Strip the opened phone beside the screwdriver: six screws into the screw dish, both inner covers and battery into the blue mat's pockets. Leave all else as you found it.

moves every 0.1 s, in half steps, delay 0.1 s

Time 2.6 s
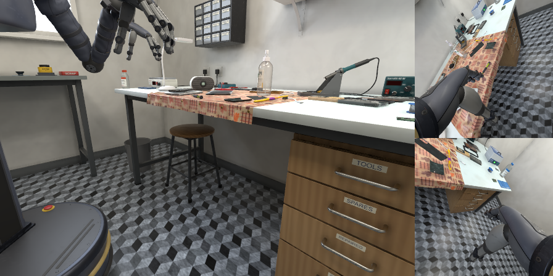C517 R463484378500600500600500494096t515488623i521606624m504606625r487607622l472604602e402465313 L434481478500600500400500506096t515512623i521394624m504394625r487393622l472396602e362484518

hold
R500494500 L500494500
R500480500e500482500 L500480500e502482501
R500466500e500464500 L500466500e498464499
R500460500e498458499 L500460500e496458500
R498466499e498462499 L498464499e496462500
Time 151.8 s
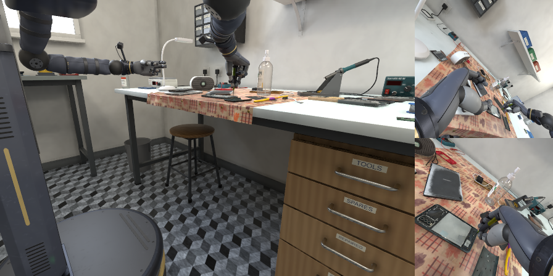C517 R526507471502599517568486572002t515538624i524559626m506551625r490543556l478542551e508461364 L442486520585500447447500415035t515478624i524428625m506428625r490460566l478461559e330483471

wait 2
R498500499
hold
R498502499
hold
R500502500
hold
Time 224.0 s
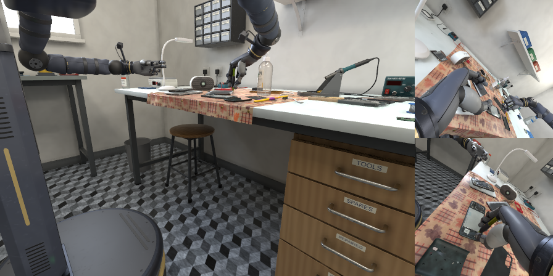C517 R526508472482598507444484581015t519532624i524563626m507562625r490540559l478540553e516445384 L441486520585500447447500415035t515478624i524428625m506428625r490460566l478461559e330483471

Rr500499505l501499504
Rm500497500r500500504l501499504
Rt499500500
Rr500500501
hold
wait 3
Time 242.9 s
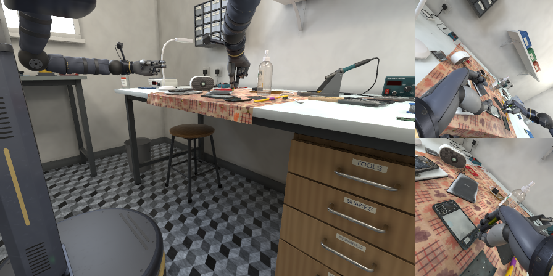C517 R525508471496598519535483592002t516538624i525556626m506554625r490543556l478541551e516448361 L441486519585500447447500415035t515478624i524428625m506428625r490460566l478461559e330483471

R502522497496458502500t499510496m500496498
R502522497496458502500
R502522497497456501500
R500522496497454501500
R499522497497454501500
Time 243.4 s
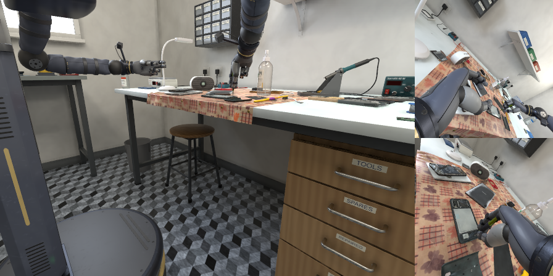C517 R525508471489598516495484599001t518538624i525556626m505552624r490543556l478541551e519442366 L441486520585500447447500415035t515478624i524428625m506428625r490460566l478461559e330483471

R501522498496454502500
R501522498496454502500t498509497m500499500
R499522497497460501500e492508550
R499522497497466501500e492502545
R499522497497472501500
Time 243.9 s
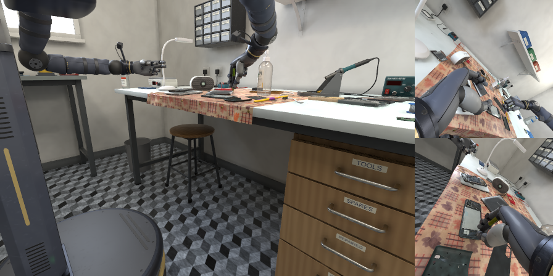C517 R526508471484598510457484589001t519538624i525556626m505551624r490543556l478541551e516446377 L441486520585500447447500415035t515478624i524428625m506428625r490460566l478461559e330483471

R500520496497480501500
R499520494497488501500
hold
hold
hold
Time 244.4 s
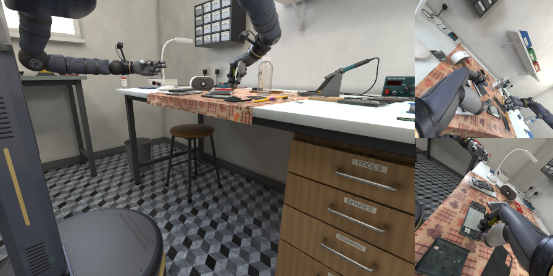C517 R526508471482598507444484581000t519538623i525556626m505550623r490543556l478541551e516445383 L441486520585500447447500415035t515478624i524428625m506428625r490460566l478461559e330483471

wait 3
Rt497508498i498493498m500501500r500500501
Rt497502499i498498499m501505501r500499502l500500502
Rt496495500i499503499m501510501r500499505l501497505
Rt496493501i499505499m501511502r500498505l500498504
Rt497493501i499504499m501512503r500499504l500499503
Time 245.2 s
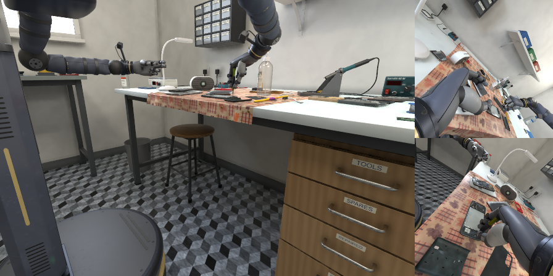C517 R526508471482598507444484581003t518537624i524559626m506552623r490542558l478541553e516445383 L442486519585500447447500415035t515478624i524428625m506428625r490460566l478461559e330483471

Rt499496501i499503500l500500502
R499522494498520499500t500499500i500501500m500502500r500500502
R499524494498554496500m500499500r500500502l501500502
R498524492499572494500r500500502e514488416
R494524491499562497500m500499500r500500502l500500502e515472440
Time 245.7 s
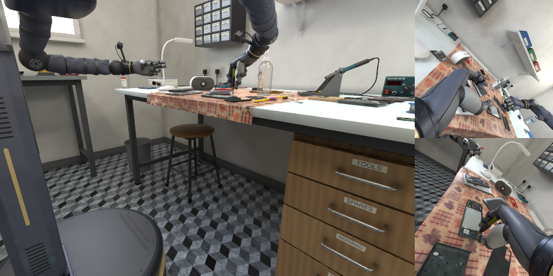C517 R526508471486598510460485590017t515531624i524562625m506563625r490541563l478539557e517445376 L441486520585500447447500415035t515478624i524428625m506428625r490460566l478461559e330483471

R495524492498546499500
R496524495497540501500l500500501
R494524494496540502500r500499501e504488486
R493524493498540503500e495512485
R494524491499540502500e486536481
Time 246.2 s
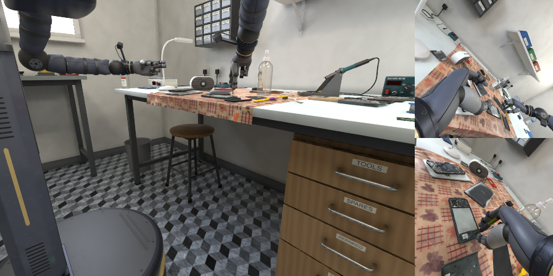C517 R525508471493598516505484599016t515531624i524562625m506562625r490541565l478539559e520437366 L441486520585500447447500415035t515478624i524428625m506428625r490460566l478461559e330483471

R495524492497542501500
R498524496497544501500
R498524496497544501500
R495526497496556502500
R495524497496580502500
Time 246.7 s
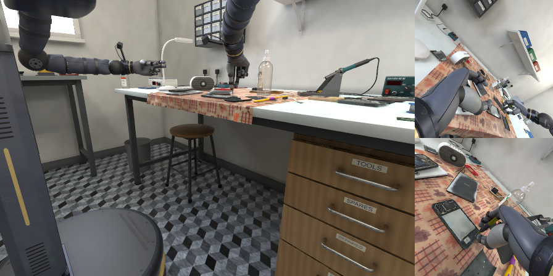C517 R524508471500598518543483589016t515531624i524562625m506562625r490540566l478539559e516448361 L441486519585500447447500415035t515478624i524428625m506428625r490460566l478461559e330483471

R494524498497596501500e455574555
R494524501497600501500e454564580
R495524504497600501500e447558597
R495524504496602502500e441546610
R494524501496578502500
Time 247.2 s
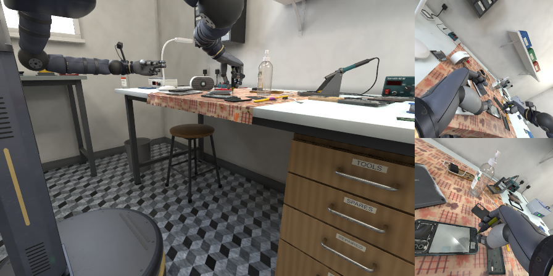C517 R524508471513598513595484526016t515531624i524562625m506562625r490540566l478539559e504465377 L441486519585500447447500415035t515478624i524428625m506428625r490460566l478461559e330483471

R496524500496538502500
hold
hold
hold
hold
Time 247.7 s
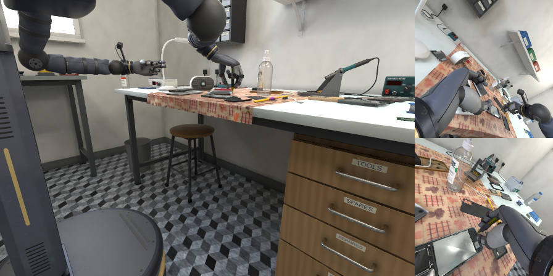C517 R523508471516598508598484491016t515531624i524562625m506562625r490540566l478539559e498468389 L441486519585500447447500415035t515478624i524428625m506428625r490460566l478461559e330483471

hold
hold
hold
hold
Rt500505500i500496500m500495500
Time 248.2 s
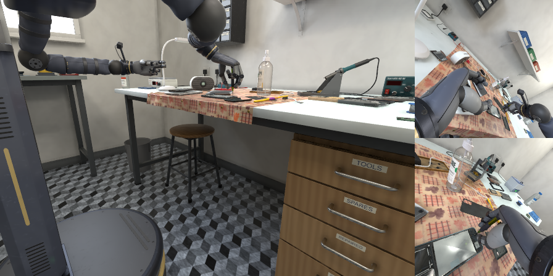C517 R523508471517598508598484491016t515531624i524562625m506562625r490540566l478539559e498468389 L441486519585500447447500415035t515478624i524428625m506428625r490460566l478461559e330483471

hold
Rt500505500i500496500m500495500
Rt500504500i500501500m500494500
Rt500504500m500494500
Rt500501500i500499500m500499499
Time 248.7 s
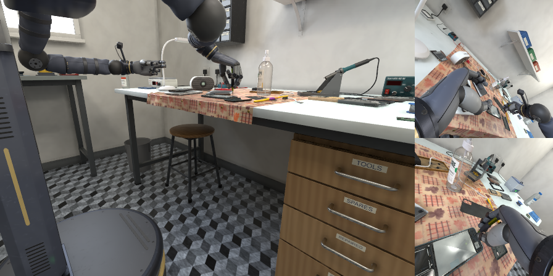C517 R523508471517598508598484491007t515537625i524561626m506557626r490540566l478539559e498468389 L441486519585500447447500415035t515478624i524428625m506428625r490460566l478461559e330483471

Rt500506498i499495499m500497497r500500499
Rt501512495i499492498m499494496r500500497l501500497
R499522497t501517494i498490497m499491496
Rt501516494r500500497
Ri498490497r500500497l501500498
Rl501500498
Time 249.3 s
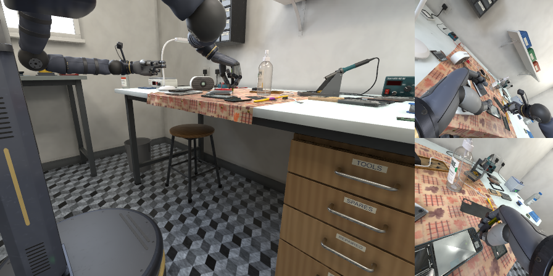C517 R523508471517598507598484491001t515539624i524559626m506551623r490540562l479539556e498468389 L441486519585500447447500415035t515478624i524428625m506428625r490460566l478461559e330483471

Rt502516494m500496498r500500497l500500498
Rr500500497l500500498
hold
Rr500501498l500501498
hold
hold
Rr499501499l500501499
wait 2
Rr500501499l500501499
R501516498
R500506500
R500500500
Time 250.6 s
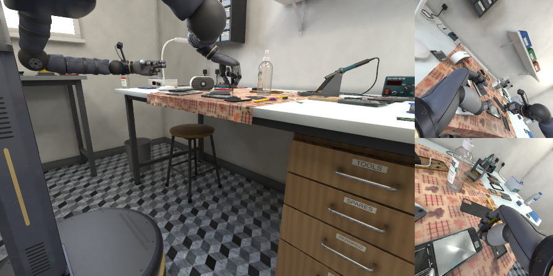C517 R523508471516598507598484491000t515540624i524559626m506550623r490542556l478542551e498468389 L441486519585500447447500415035t515478624i524428625m506428625r490460566l478461559e330483471

R500498500
R500498500500500500500i498488496m500497499r500501499
R500498500t501510496i498491497m500499500
hold
hold
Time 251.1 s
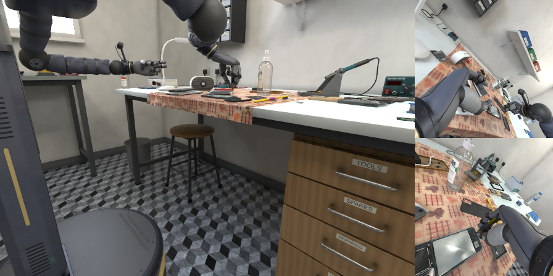C517 R523508471516599507598485491000t515540624i525560626m506549623r490543556l478542551e498468390 L442486520585500447447500415035t515478624i524428625m506428625r490460566l478461559e330483471

hold
hold
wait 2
R502498501501500503500
R504496500
R506498499501500503500
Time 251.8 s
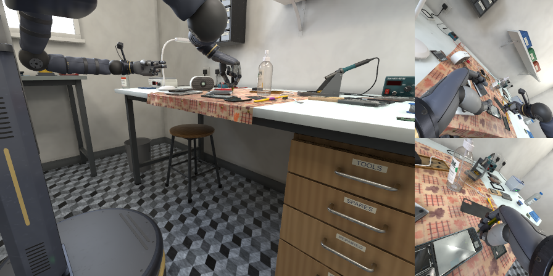C517 R523508472514599507599486491000t515540624i524560626m506549623r490543555l478542551e499468390 L442486520585500447447500415035t515478624i524428625m506428625r490460566l478461559e330483471

hold
R500500500
hold
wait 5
R501500498500484500500
R501500498500468500500
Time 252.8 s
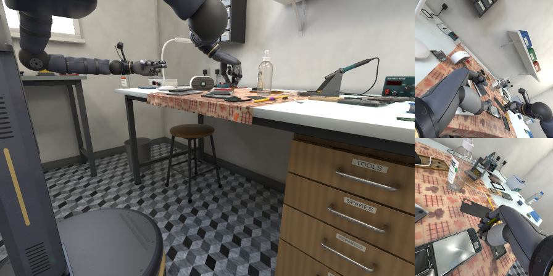C517 R524507472513599507599487491000t515540624i524560626m506549623r490543555l478542551e499467389 L442486520585500447447500415035t515478624i524428625m506428625r490460566l478461559e330483471

R502500497500464500500
R502500497500464500500t502510497i498490497e523486460
R502500497500464500500
R503498499500464500500
R501500498500464500500
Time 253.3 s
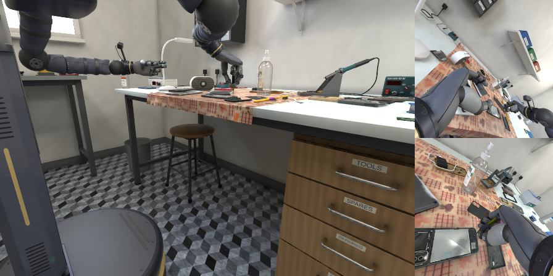C517 R524507471511599511596487524000t515540624i525560626m506549623r490543555l478542551e504465379 L442486520585500447447500415035t515478624i524428625m506428625r490460566l478461559e330483471

R502500497502464501500
R502500497502464501500
R503500499500464500500
R503498499500464500500e518474471
R503498499500464500500
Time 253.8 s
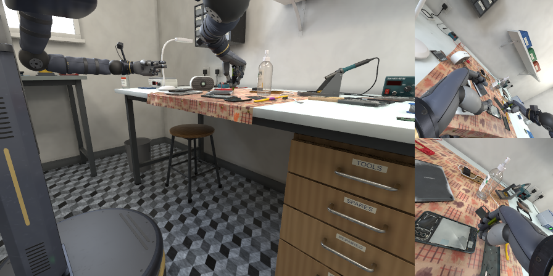C517 R524508471506599514582487555000t515540624i525560626m506549623r490543555l478542551e508460369 L442486520585500447447500415035t515478624i524428625m506428625r490460566l478461559e330483471

R501500498500464500500t503512496
R502500497502464501500t503511496
R504500498501464503500
R503500499499464502500t502512496i497489496m500499499
R503498499500464500500t502511496
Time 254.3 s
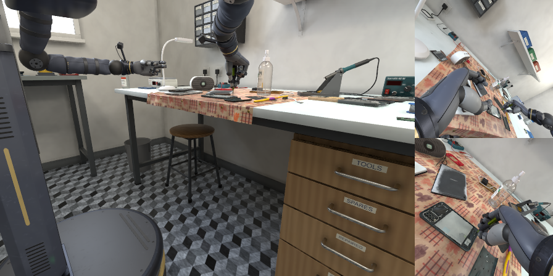C517 R525508471501599515558488580000t516540624i525560626m506549623r490543555l478542551e513454363 L442486520585500447447500415035t515478624i524428625m506428625r490460566l478461559e330483471

R501500498500466500500t502510496i498490496
R501500498500480500500t502511496
hold
R498500499500498500500
hold
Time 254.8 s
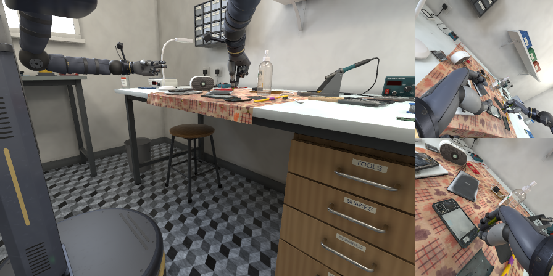C517 R525508470497599514538488592000t515540624i525559626m506549623r490543555l478542551e515448362 L442486520585500447447500415035t515478624i524428625m506428625r490460566l478461559e330483471

hold
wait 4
R503500499
R503502499
hold
hold
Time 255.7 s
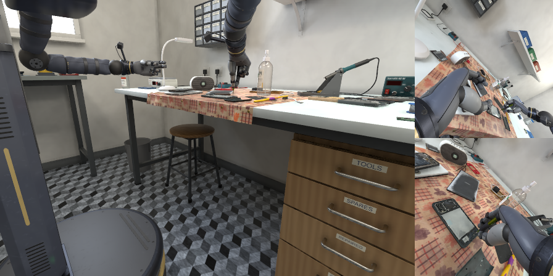C517 R525508470497599515538488592000t515540624i525559626m506549623r490543555l478542551e515448362 L442486520585500447447500415035t515478624i524428625m506428625r490460566l478461559e330483471

hold
hold
hold
Rt503511496m500500501
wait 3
R498500499
R498504499
R500506500
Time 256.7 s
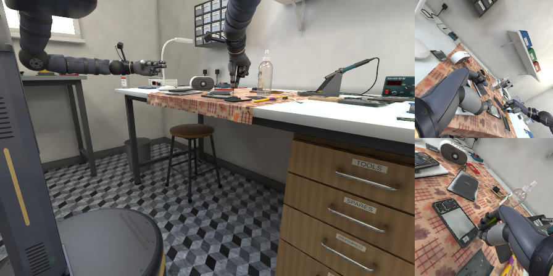C517 R525508470497599515538488592000t516540624i525560626m506549624r490543555l478542551e515448362 L442486520585500447447500415035t515478624i524428625m506428625r490460566l478461559e330483471

hold
hold
Rt503512496i497489496m500499499
Rt503514495i497488496m500498498
Rt503515494i497487495m500497498
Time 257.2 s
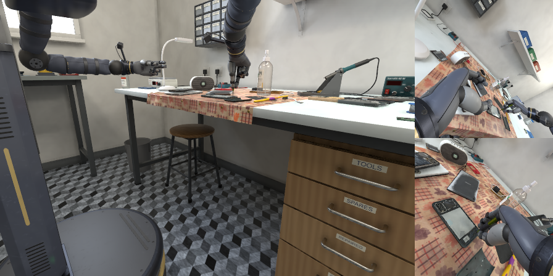C517 R525508470497599515538487592000t516540624i525560626m506549623r490543555l478542551e515449362 L442486520585500447447500415035t515478624i524428625m506428625r490460566l478461559e330483471

hold
hold
Rm500498499
hold
hold
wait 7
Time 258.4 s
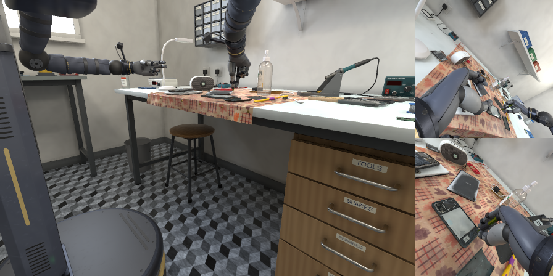C517 R525508470497599515538487592000t516540624i525559626m506548623r490543555l478542551e515449362 L442486520585500447447500415035t515478624i524428625m506428625r490460566l478461559e330483471

hold
R501502498
R503502499
hold
hold
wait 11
